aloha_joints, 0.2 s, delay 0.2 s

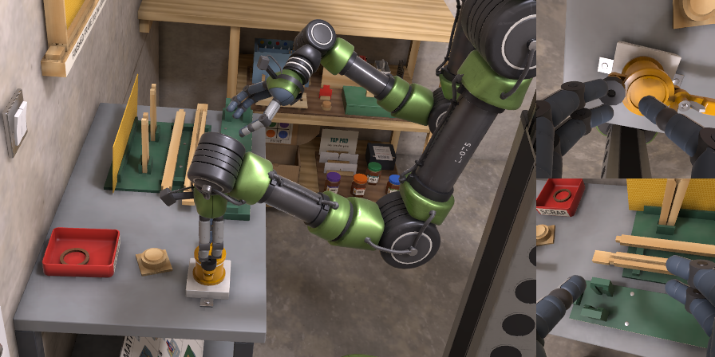R joints -1 -9 127 56 -89 61, 508 -81 182, 70 32 -64, 41 -91 0, 70, tips 0 -44 146, 12 43 146, -12 42 147. L joints 15 8 111 43 -110 111, 496 258 113, 0 0 -100, 30 -95 0, 23, tips 0 20 143, 12 -23 146, -12 -17 145. Torso joints 714. Base. Camera 301 1189 920, 9 -82 -57, -98 -16 8
[0.257, 0.131, 1.934, 0.750, -1.914, 1.932, 0.19, 0.000, 0.020, 0.143, 0.012, -0.023, 0.146, -0.012, -0.017, 0.145, -0.011, -0.156, 2.211, 0.972, -1.551, 1.067, 0.55, 0.000, -0.044, 0.146, 0.012, 0.043, 0.146, -0.012, 0.042, 0.147, 0.714, 0.000, 0.000, 0.000]

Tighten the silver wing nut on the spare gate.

[0.150, 0.128, 1.891, 0.702, -1.791, 2.006, 0.25, 0.000, 0.025, 0.145, 0.012, -0.024, 0.147, -0.012, -0.024, 0.147, -0.012, -0.157, 2.212, 0.972, -1.551, 1.068, 0.55, 0.000, -0.045, 0.146, 0.012, 0.043, 0.146, -0.012, 0.043, 0.147, 0.714, 0.000, 0.000, 0.000]
